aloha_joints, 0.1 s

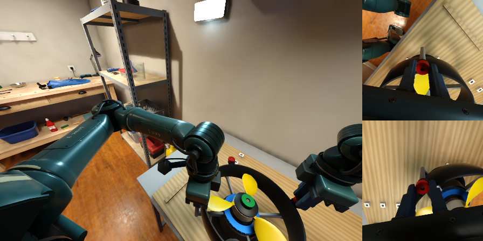R joints 92 58 -89 121 -87 91 162, 383 -221 226, -1 2 -100, -99 17 1, 24. L joints 86 26 -83 129 -90 95 -162, 289 47 225, 1 -2 -100, 100 9 1, 23. Torso joints 441. Base. Camera 113 32 590, 79 30 -54, 35 -94 0
[1.505, 0.450, -1.449, 2.258, -1.569, 1.663, -2.821, 0.21, 1.612, 1.019, -1.556, 2.112, -1.511, 1.587, 2.832, 0.22, 0.441, 0.000, 0.000, 0.000]

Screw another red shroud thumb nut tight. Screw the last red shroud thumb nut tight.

[1.505, 0.449, -1.448, 2.259, -1.571, 1.663, -2.858, 0.13, 1.611, 1.018, -1.555, 2.111, -1.509, 1.588, 2.866, 0.13, 0.441, 0.000, 0.000, 0.000]
